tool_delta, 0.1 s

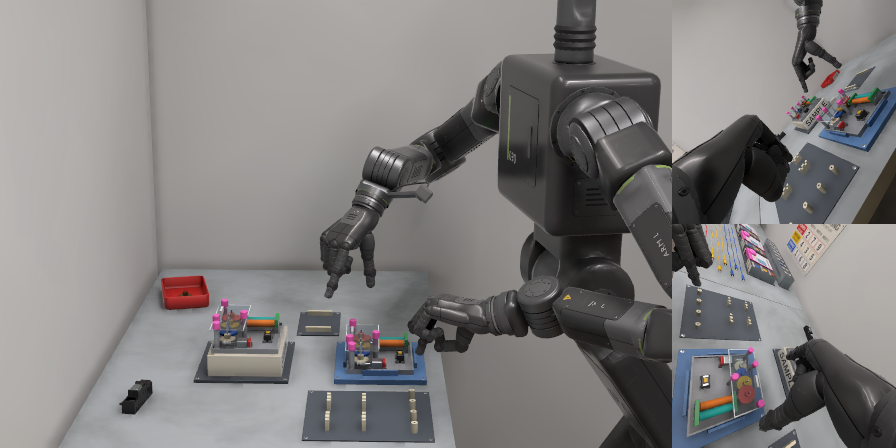R 24 628 1856, -5 100 -6, -66 -7 -75, 66, tips 17 -8 124, 15 102 125, 6 43 74, -10 40 66, -21 39 59. L 134 655 1626, -54 82 17, 71 56 -43, 0, tips 21 -44 80, 18 -48 125, 6 -44 74, -10 -40 66, -22 -39 59. Base. Camera 762, 0 27 96, 100 0 0

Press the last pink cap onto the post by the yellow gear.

R499500500500500501504t498496498i500504498m500500500r500500500l500500500 L498501499500500500500t500500499i500501500m500500500r500500500l500500500 B500500500
